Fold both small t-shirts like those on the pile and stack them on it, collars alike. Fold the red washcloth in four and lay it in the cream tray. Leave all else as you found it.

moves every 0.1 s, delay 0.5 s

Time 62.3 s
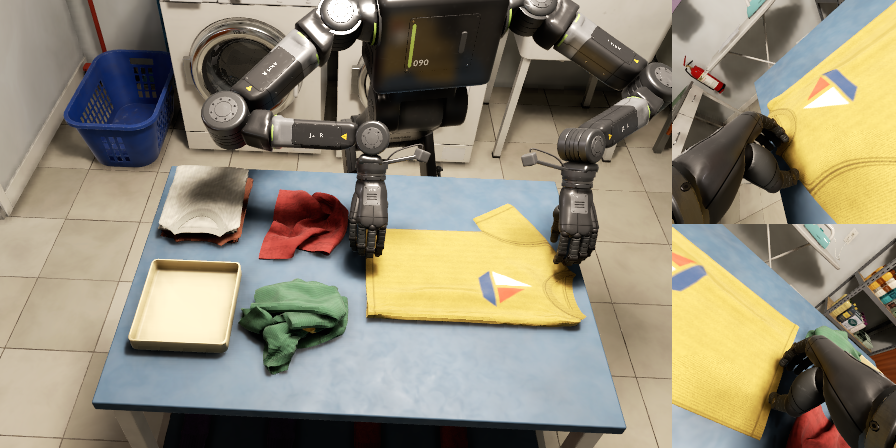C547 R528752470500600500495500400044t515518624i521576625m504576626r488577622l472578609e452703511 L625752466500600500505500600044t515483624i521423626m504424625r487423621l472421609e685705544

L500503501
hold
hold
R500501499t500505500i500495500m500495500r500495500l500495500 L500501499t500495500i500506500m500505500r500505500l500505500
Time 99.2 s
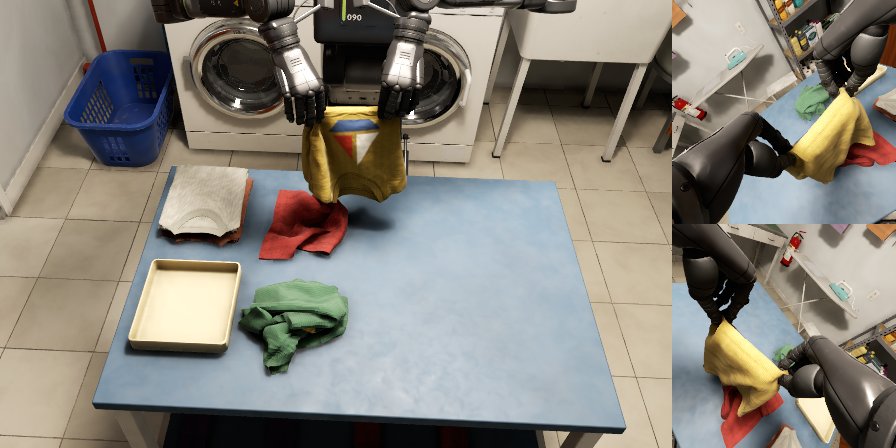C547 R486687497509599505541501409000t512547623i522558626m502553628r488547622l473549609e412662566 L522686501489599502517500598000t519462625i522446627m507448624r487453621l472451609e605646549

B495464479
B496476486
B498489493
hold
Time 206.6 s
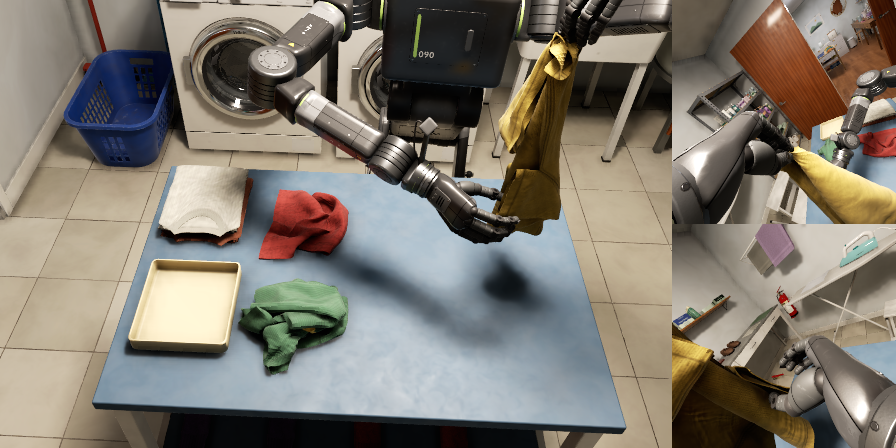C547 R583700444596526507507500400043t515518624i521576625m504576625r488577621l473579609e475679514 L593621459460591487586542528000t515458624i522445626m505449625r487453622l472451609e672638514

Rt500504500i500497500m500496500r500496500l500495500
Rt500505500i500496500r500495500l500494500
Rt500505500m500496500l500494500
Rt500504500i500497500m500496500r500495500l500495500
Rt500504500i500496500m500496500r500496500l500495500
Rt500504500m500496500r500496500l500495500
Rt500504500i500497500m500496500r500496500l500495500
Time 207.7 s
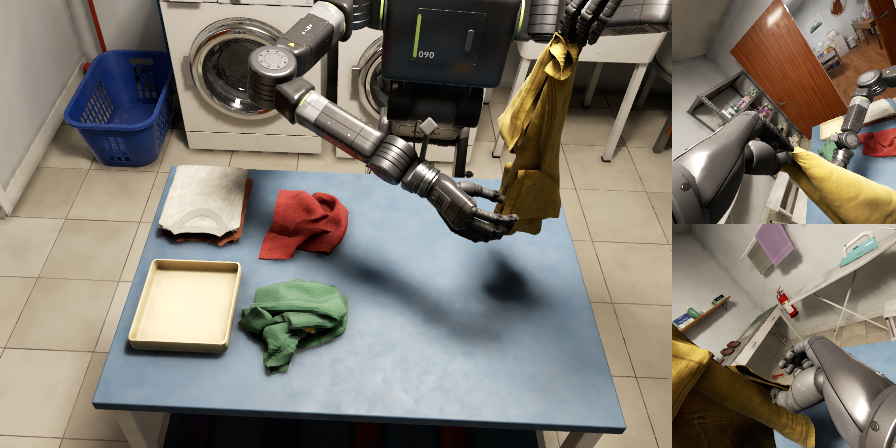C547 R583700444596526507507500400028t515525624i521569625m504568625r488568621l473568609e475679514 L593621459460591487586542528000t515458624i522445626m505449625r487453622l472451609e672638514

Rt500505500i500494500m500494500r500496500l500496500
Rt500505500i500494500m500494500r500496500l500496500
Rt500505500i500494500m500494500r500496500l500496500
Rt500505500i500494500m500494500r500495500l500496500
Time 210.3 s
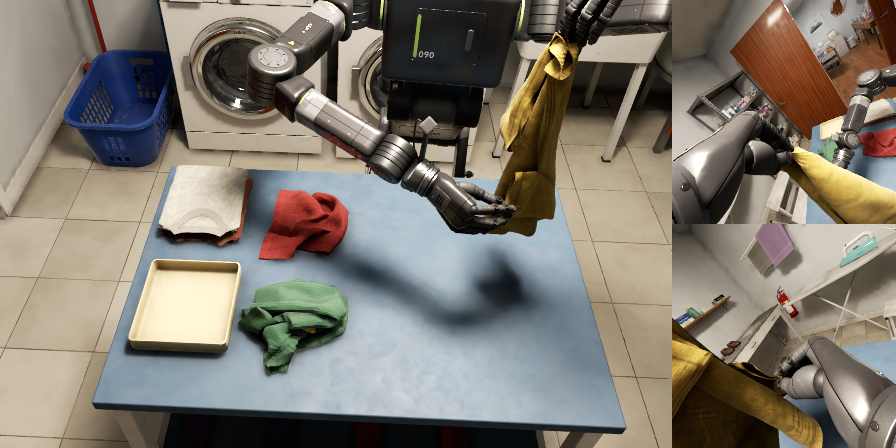C547 R583700445596526506507500400000t515541625i522552626m504550627r488547622l472549609e475677515 L593621459460591487586542528000t515458624i522445626m505449625r487453622l472451609e672638514

hold
R499499502
hold
hold
hold
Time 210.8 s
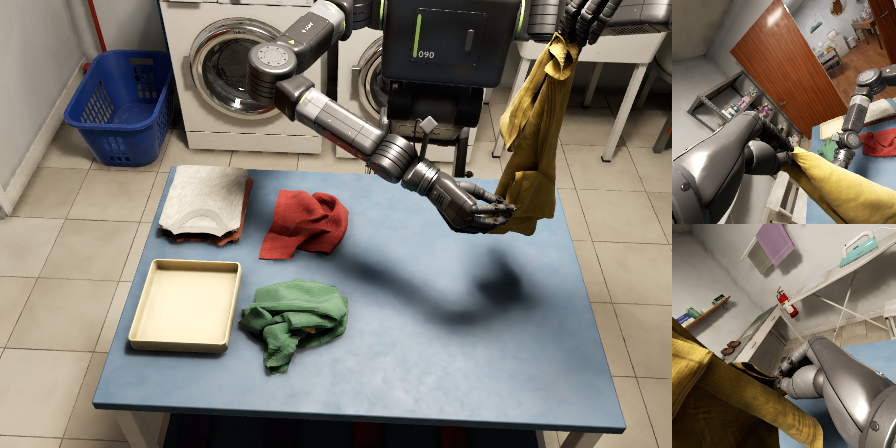C547 R583700445596526507507500400000t515541625i522552626m504550627r488547622l472549609e475677515 L593621459460591487586542528000t515458624i522445627m505449625r487453622l472451609e672638514

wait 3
R496497503499500501500 L503499502
R491496505499500503500 L507499503
R486493507498500505500 L512499504500501500500
R484492510498500507500 L515499505500502500500
R479489512497500509500 L520500506500502500500
R476486513497500511500 L523502507500503500500
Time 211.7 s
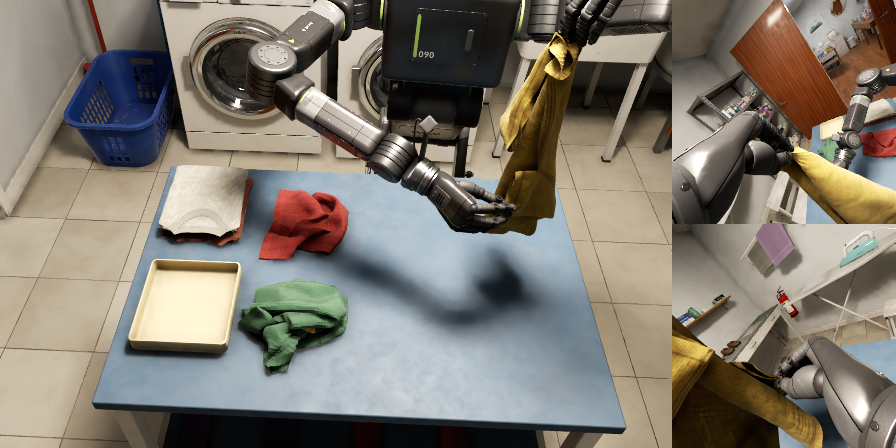C547 R583700445596526506507500400000t515541625i522552626m504550627r488547622l472549609e474676515 L594621459460591487586542528000t515458624i522445626m505449625r487453622l472451609e672638514

R474484514496499512500 L525504507
R475482514496499512500 L525505507500503500500e513507508
R476481515497499512500 L523507507500503500500
R477478514497500511500e491469521 L521508507500503499500
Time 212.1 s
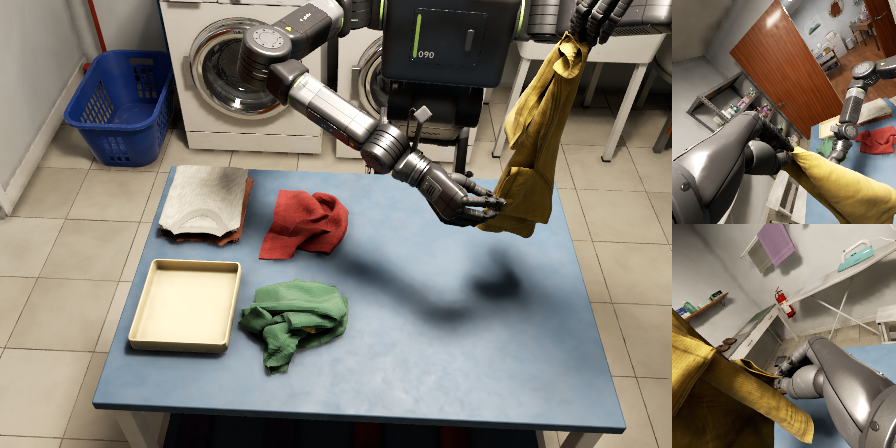C547 R576698448594535505507497400000t515541625i522552626m504550627r488547622l472549609e471665518 L600622460459591488587542526000t515458624i522445626m505449625r487453622l472451609e675640515

R478478514496500511500e490474522 L520511507500503499500
R479477513496500511500e490478522 L520511506
R481475514496500511500e491479522 L519513506500503500500
R483474514497500511500e493479522 L517513507500503500500
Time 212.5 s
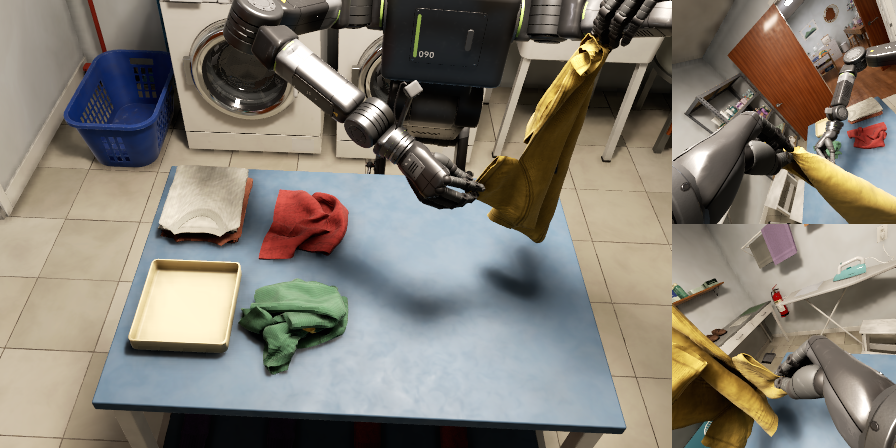C547 R565691454586551504508494401000t515541625i522552626m504550627r488547622l472549609e466650525 L610624463459590490588543522000t515458624i522445627m505449625r487453622l472451609e680643518

R484473514497500511500e494481521 L515515507500503500500
R485473513496500511500e495483521 L514516506500502500500
R486472513496501511500e496484520 L513517506500503500500
R487471513496501511500e498484519 L512518507
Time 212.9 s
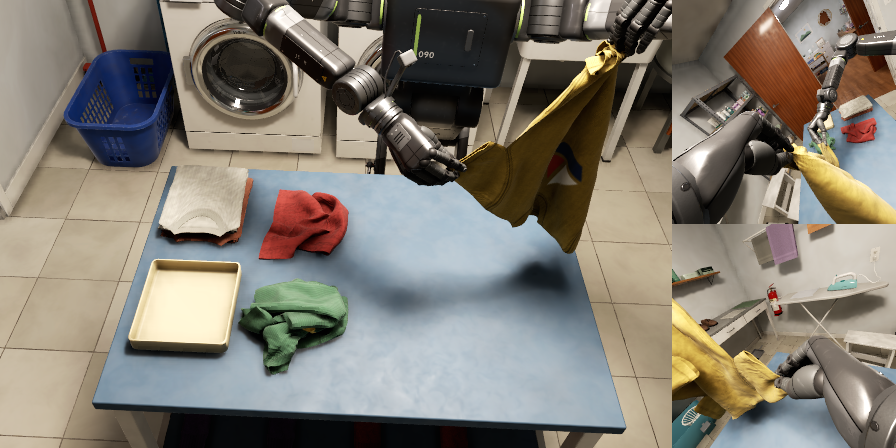C547 R557683458578563500509490401000t515541625i522552626m504550627r488547622l472549609e462640534 L618630465459591491589542519000t515458624i522445627m505449625r487453622l472451609e685647521

R489469513496501510500e499484519 L510518507500503500500
R491470513496500510500e501484517 L509519507
R493469513497501511500 L506520507500503499500
R494468513497501511500 L504519507500503499500
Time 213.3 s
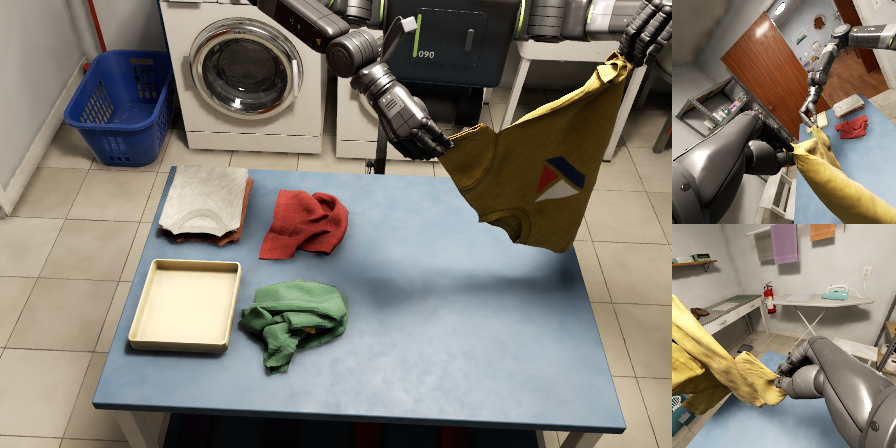C547 R551673463568574496509487401000t515541625i522552626m504550627r488547622l472549609e461633543 L624636467458590493589543516000t515457624i522445627m505449625r487453622l472451609e689652524

R496468513496501510500 L503520507500503500500
R497469512496501510500 L502520506500502500500
R499468512496501510500e507489508 L500521506500502500500
R501468512496501511500e509489506 L499521507500503500500
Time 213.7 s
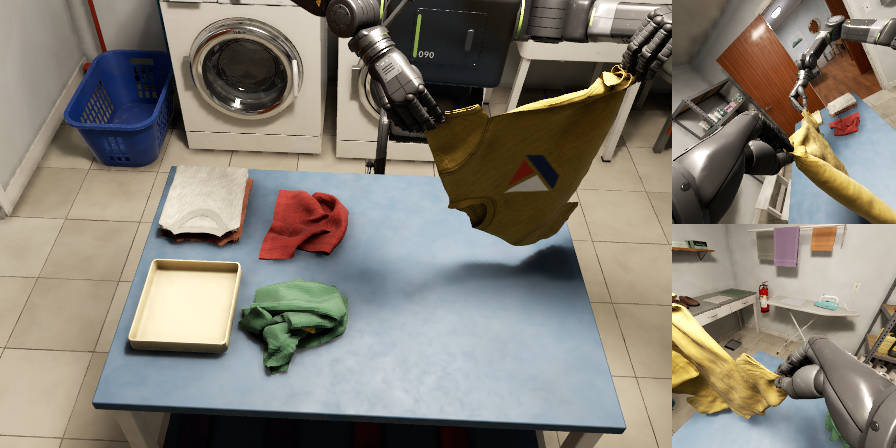C547 R548663467558581492510484402000t515541625i522552626m504550627r488547622l472549609e461626550 L627643469458591493589542514000t515457624i522445627m505449625r487453622l472451609e694657527

R502468512496502511500e510489505 L497522507500503500500
R503468512496502510500e511488503 L495521507500503500500
R505469513496502510500e512488502 L493520507
R506470512496502510500e514488501 L492520507500502500500
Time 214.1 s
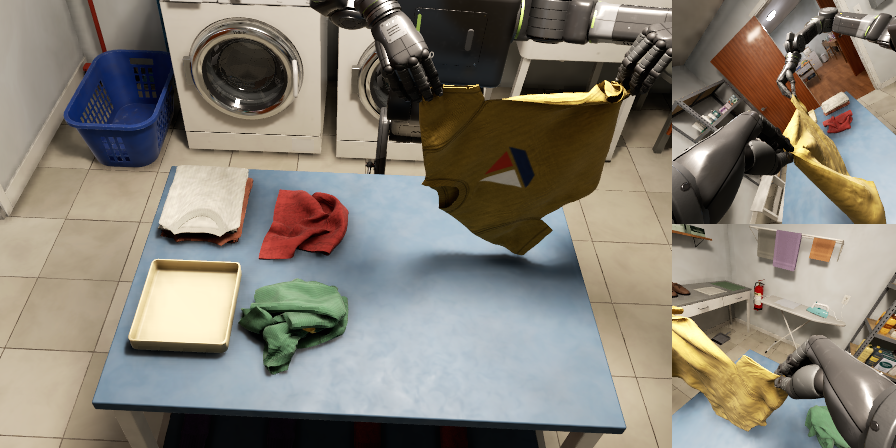C547 R547652471546588487511480403000t515542625i522552626m504550627r488547622l472549609e463621555 L628652471458591495590542511000t515457624i522445627m505449625r487453622l472451609e696662530

R507473511497501509500e514491498 L492518506500502500500
R507478509497501507500e512494495 L492515505500502500500
R505483507498501505500e509496494 L493510503500502500500
R503488505498501504500e507498495 L494507502
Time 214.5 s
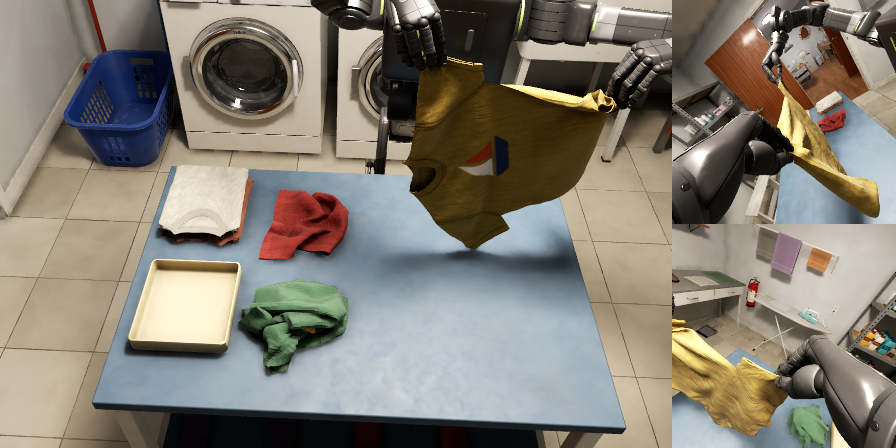C547 R548640475533593482512477403000t515542625i522552626m504550627r488547622l472549609e467617556 L627660474458591497590543507000t515457624i522445627m505449625r487453622l472451609e699665533

L496503501
R500497501
hold
hold
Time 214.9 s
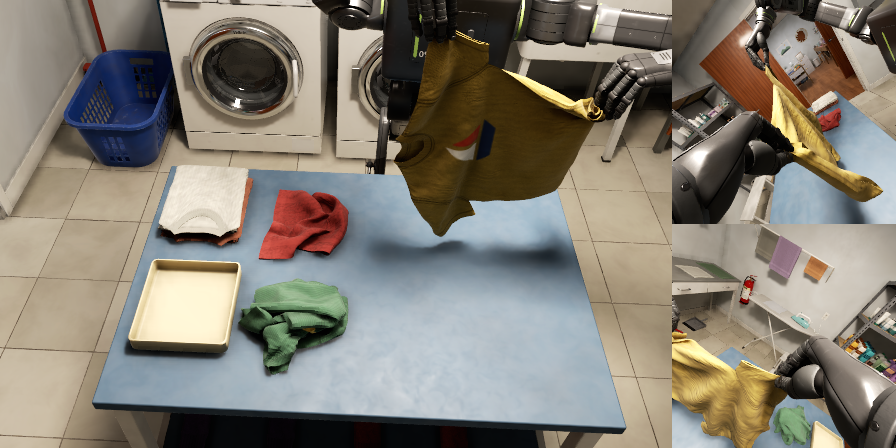C547 R551631479523595477513474404000t515542625i522552626m504550627r488547622l472549609e472614555 L625667475457590498590543505000t515457624i522445627m505449625r487453622l472451609e700667535

hold
L499499501
L498499501
R497499500 L497499501
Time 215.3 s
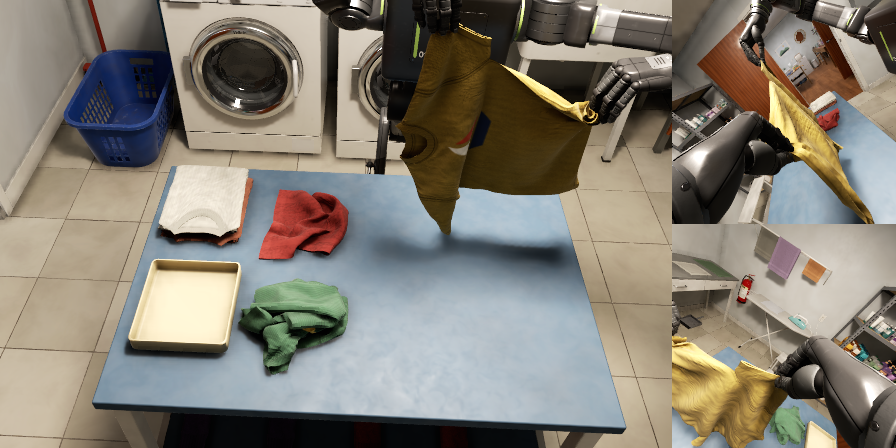C547 R551630479521595477513474404000t515542625i522552626m504550627r488547622l472549609e473614554 L624668475457590498590543505000t515457624i522445627m505449625r487453622l472451609e700668535

hold
hold
hold
hold
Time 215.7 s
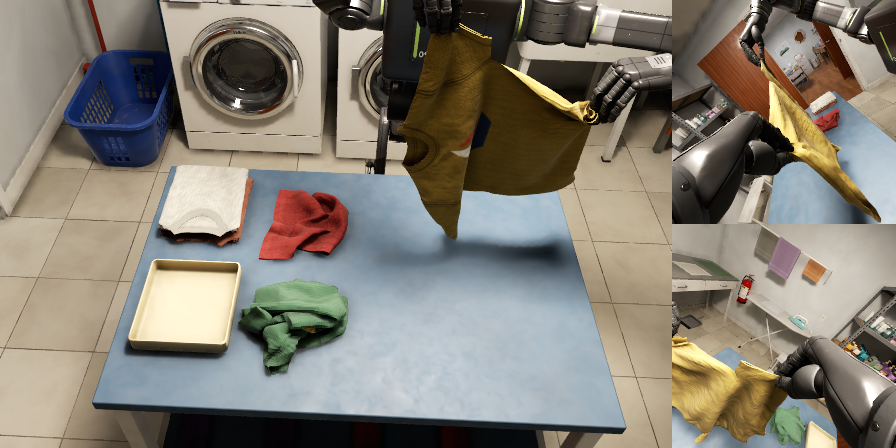C547 R551630479521595477513474404000t515542625i522552626m504550627r488547622l472549609e473614554 L624668476457590498590543505000t515457624i522445627m505449625r487453622l472451609e700668535

hold
hold
hold
hold
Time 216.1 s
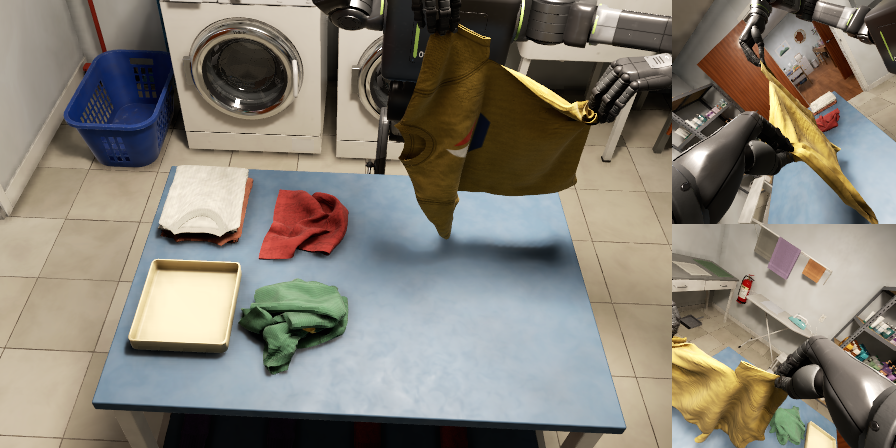C547 R551630479521595477513474404000t515542625i522552626m504550627r488547622l472549609e473614554 L623668476457590498590543505000t515457624i522445627m505449625r487453622l472451609e700668534

hold
hold
hold
hold
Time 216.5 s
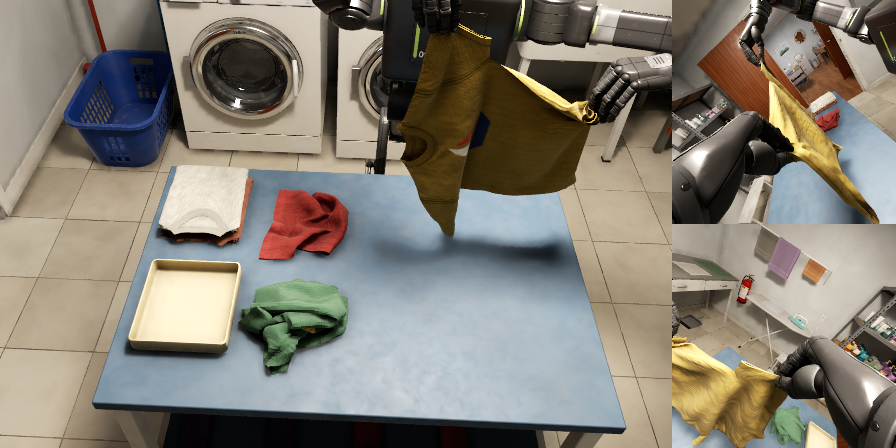C547 R551630479521595477513474404000t515542625i522552626m504550627r488547622l472549609e473614554 L623668476457590498590543505000t515457624i522445627m505449625r487453622l472451609e700668534

hold
hold
hold
hold
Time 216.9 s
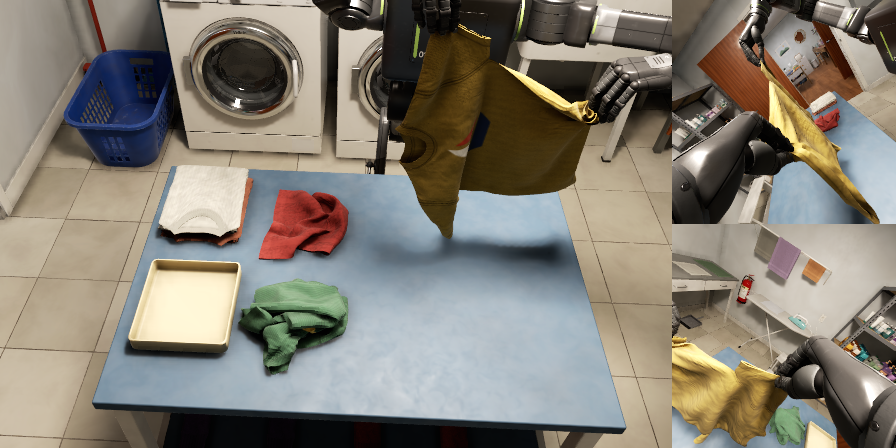C547 R551630479521595477513474404000t515542625i522552626m504550627r488547622l472549609e473614554 L623668476457590498590543505000t515457624i522445627m505449625r487453622l472451609e700668534

hold
R497501503500500499500 L499497502
R495503505501499498500 L500494505
R492505509501499496500 L500491508
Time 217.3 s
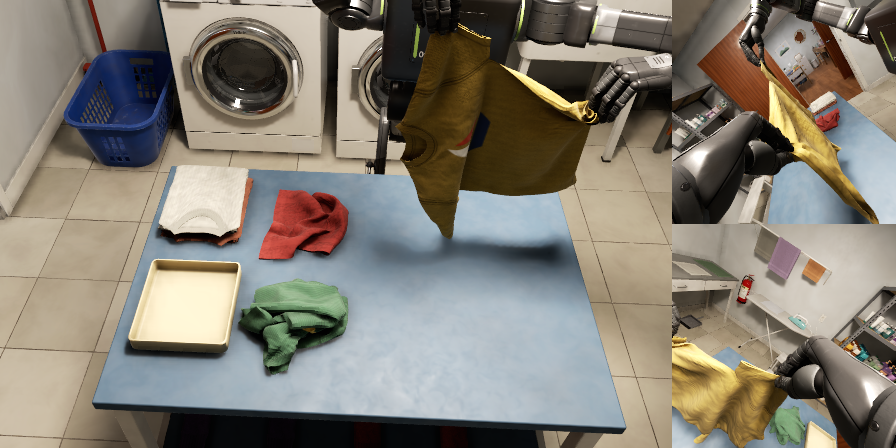C547 R551630479521595477513474404000t515542625i522552626m504550627r488547622l472549609e473614554 L623668476457590498590543505000t515457624i522445627m505449625r487453622l472451609e700668534

R490506511501498494500 L500489511
R487508514501498492500 L501486513
R485510516501498491500 L501484515
R484511517501498491500 L502482517
R485511517501497491500 L502483517
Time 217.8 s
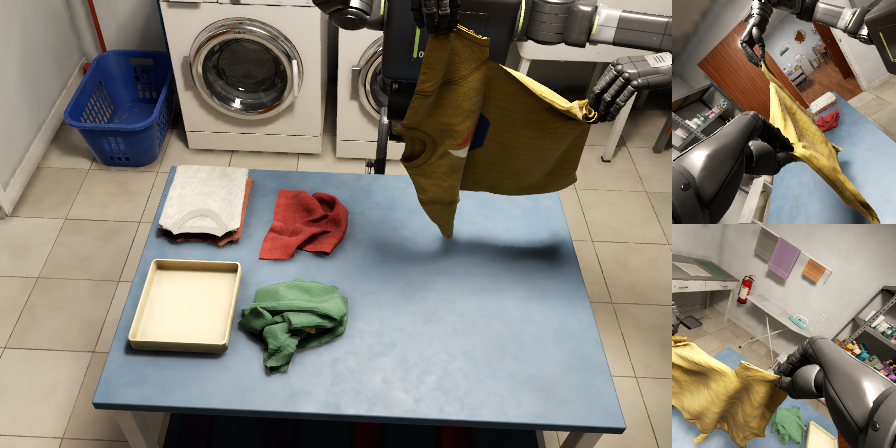C547 R550631480522595477513474404000t515542625i522552626m504550627r488547622l472549609e470615555 L624667477457590498590543505000t515457624i522445627m505449625r487453622l472451609e700668535

R487510515502497492500 L502485515
R489508512502498493500 L501487512
R491506509501499495500 L500490509
R493504506500499496500 L500493506e501496504
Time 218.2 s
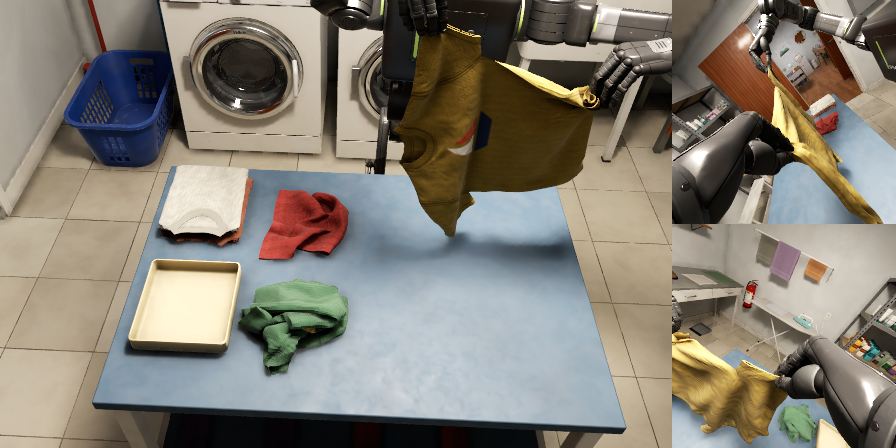C547 R546634485533592479513474404000t515542625i522552626m504550627r488547622l472549609e460622559 L624662481457590498590543505000t515457624i522445627m505449625r487453622l472451609e701667537

R495502503 L500496503
hold
L500499500
hold
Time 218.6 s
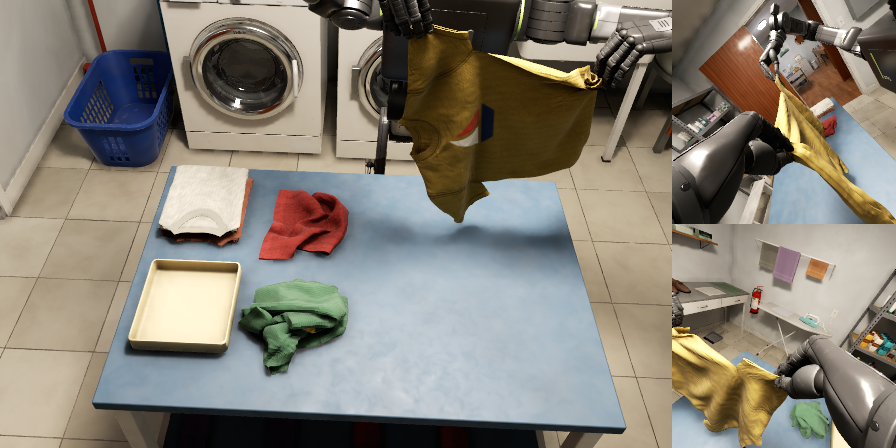C547 R542638491543589482513474404000t515542625i522552626m504550627r488547622l472549609e453628562 L625656487457590498590543505000t515457624i522445627m505448625r487453622l472451609e701666539

hold
hold
hold
hold
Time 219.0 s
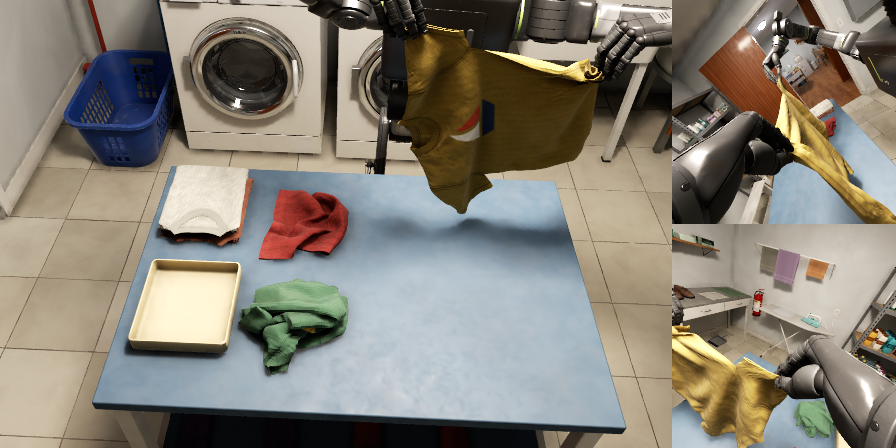C547 R541639492545587482513473404000t515542625i522552626m504550627r488547622l472549609e452630563 L625655488457590498590543504000t515457624i522445627m505448625r487453622l472451609e702665540

hold
hold
hold
hold
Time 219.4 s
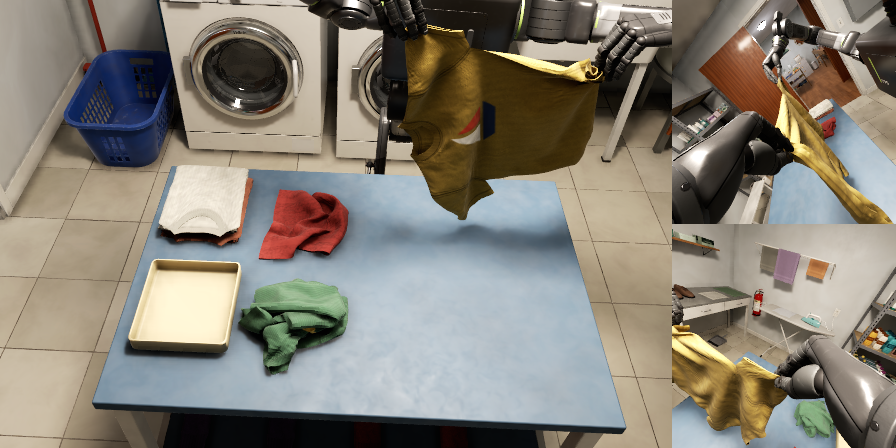C547 R541639492545587482513473404000t515542625i522552626m504550627r488547622l472549609e452630563 L625655488457590498590543505000t515457624i522445627m505448625r487453622l472451609e702665540

hold
hold
hold
hold
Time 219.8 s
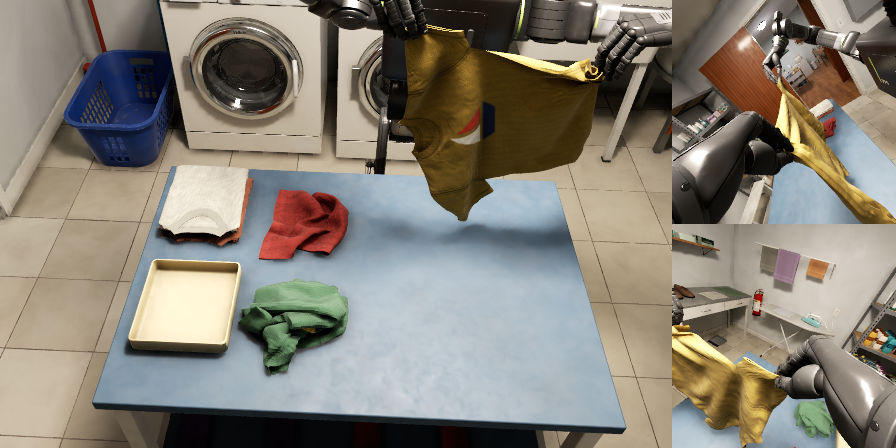C547 R541639492545587482513473404000t515542625i522552626m504550627r488547622l472549609e452630563 L625655488457590498590543505000t515457624i522445627m505448625r487453622l472451609e702665540

hold
hold
hold
hold
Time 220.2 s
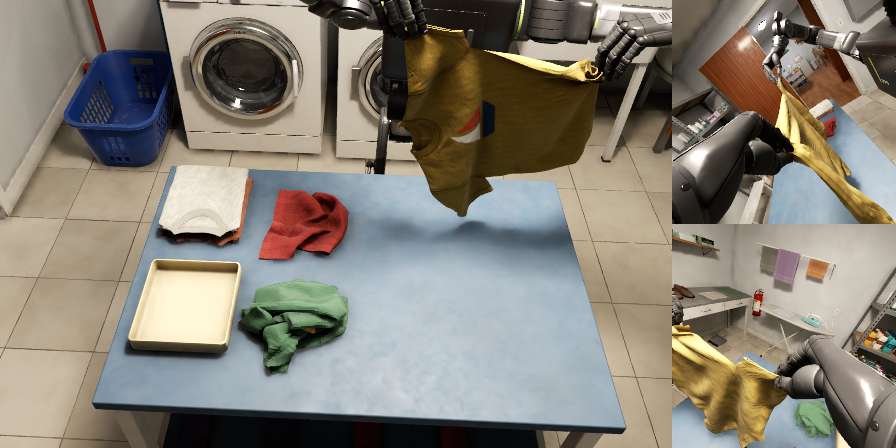C547 R541639492545587482513473404000t515542625i522552626m504550627r488547622l472549609e452630563 L625655488457590498590543505000t515457624i522445627m505448625r487453622l472451609e702665540

hold
hold
hold
hold
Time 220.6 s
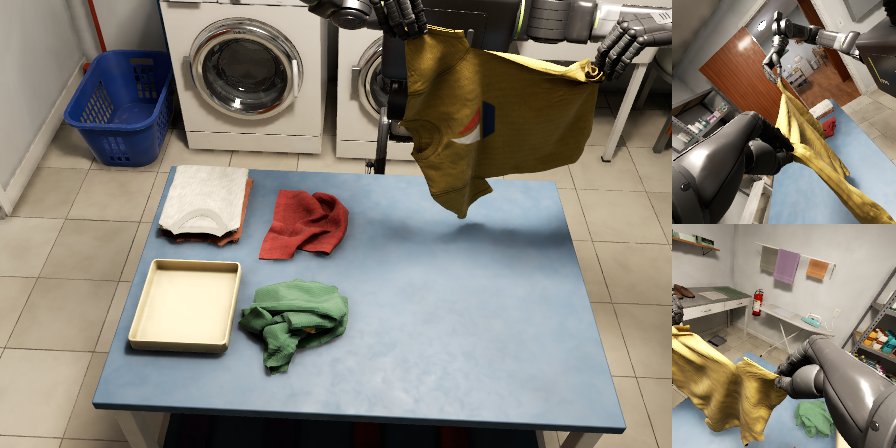C547 R541639492545587482513473404000t515542625i522552626m504550627r488547622l472549609e452630563 L625655488457590498590543505000t515457624i522445627m505448625r487453622l472451609e702665540

hold
hold
hold
hold
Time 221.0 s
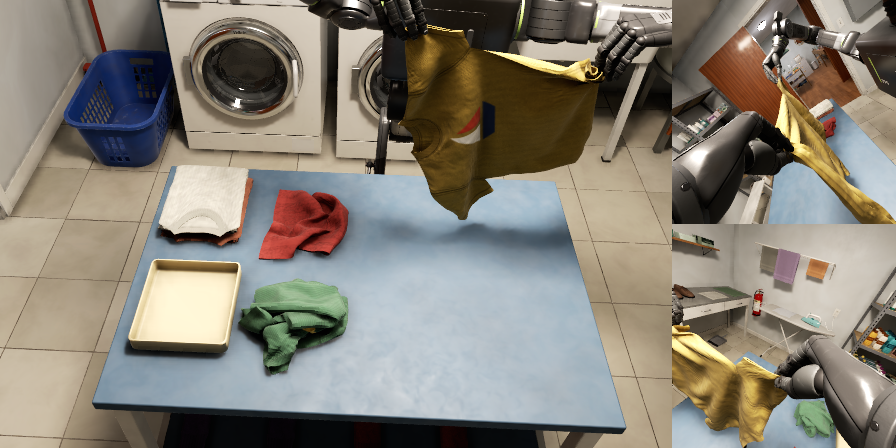C547 R541639492545587482513473404000t515542625i522552626m504550627r488547622l472549609e452630563 L625655488457590498590543505000t515457624i522445627m505448625r487453622l472451609e702665540

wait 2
L499499501500500499500
R497500502501500500500 L497499503
R495500503502499500500 L495499507500499498500
R493500504502498500500 L492500511500498498500
R491499505503498500500 L490500515500497497500
R489500507504498501500 L487500520500497496500
R487500508504497501500e495504506 L485499523500496495500
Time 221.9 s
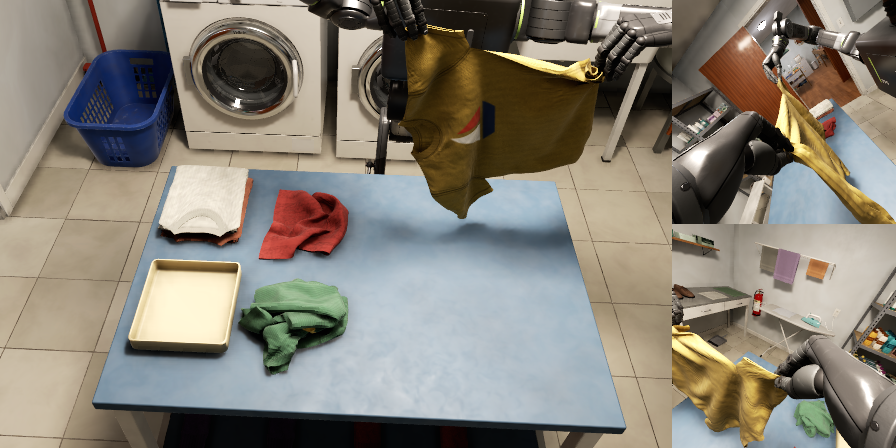C547 R541639492545587482513474404000t515542625i522552626m504550627r488547622l472549609e452630563 L625655488458591498591542505000t515457624i522445627m505448625r487453622l472451609e702665540

R486501508504497501500 L484500525501496495500
R486500508505496501500 L484500525501496495500
R486501508505496501500 L484500524501496496500
R486500508505496501500 L484500524501496496500
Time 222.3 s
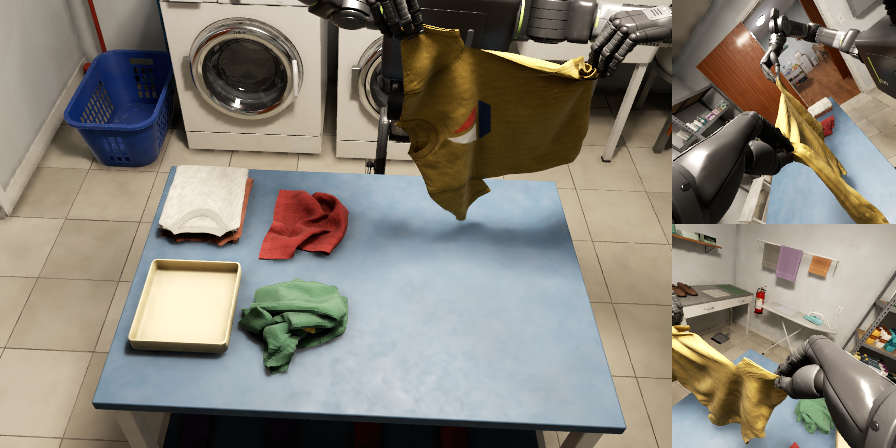C547 R538639494545588487515478404000t515542625i522552626m504550627r488547622l472549609e450632564 L622655494461592497592539508000t515457624i522445627m505448625r487453622l472451609e702665542

R486501508505497501500 L484500524501496495500
R487501508505497501500 L484500524501496495500
R487501507505497501500 L484500524501496495500
R487500507505497501500 L484500524501496495500
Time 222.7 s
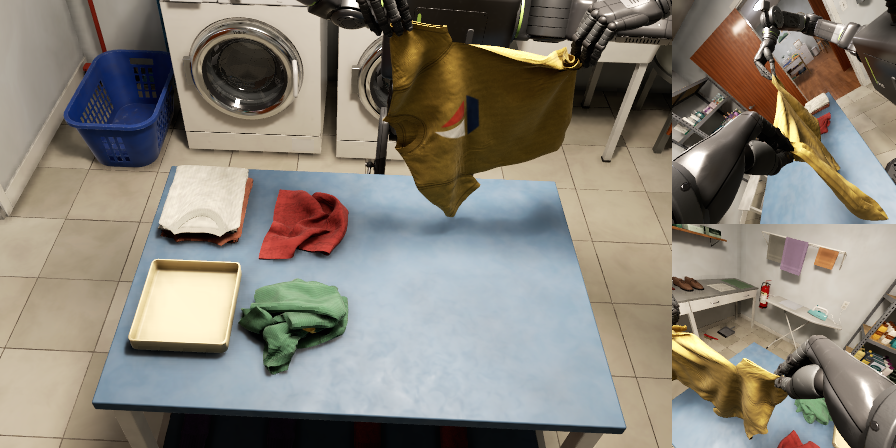C547 R534640497544589493519483403000t515542625i522552626m504550627r488547622l472549609e448634566 L617656502467594496594533512000t515457624i522445627m505449625r487453622l472451609e703664543

R486501507505497501500 L484500524501496495500
R487501507504497501500 L485501523501496496500
R488501506504497501500 L486500521501496496500
R490500505503497502500 L488500517501497497500
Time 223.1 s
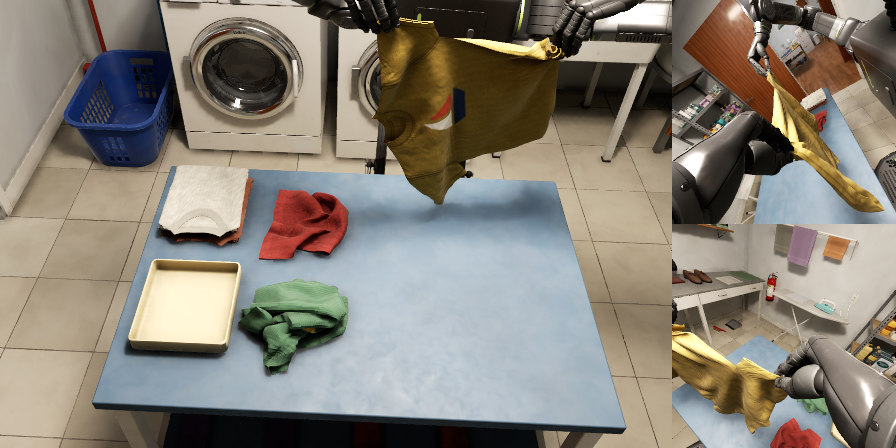C547 R528640501543590502524490403000t515542625i522552626m504550627r488547622l472549609e446637567 L610656513474596495595526519000t515457624i522445627m505449625r487453622l472451609e702662543

R493500504503498502500 L491500513501498497500e496488498
R495500503502499501500 L494500509501498498500
R497499501 L497500505
hold
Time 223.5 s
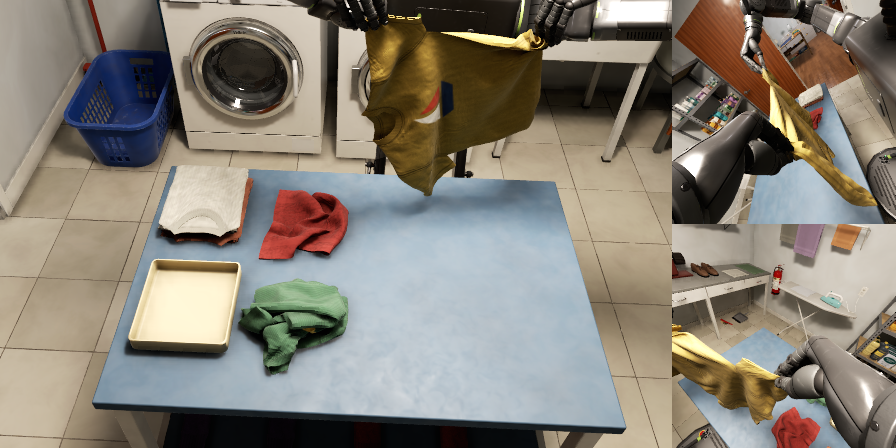C547 R523641504542590509528496404000t515542625i522552626m504550627r488547622l472549609e445639568 L605656522480598495595520524000t515457624i522445627m505449625r487453622l472451609e701658540

hold
hold
hold
hold
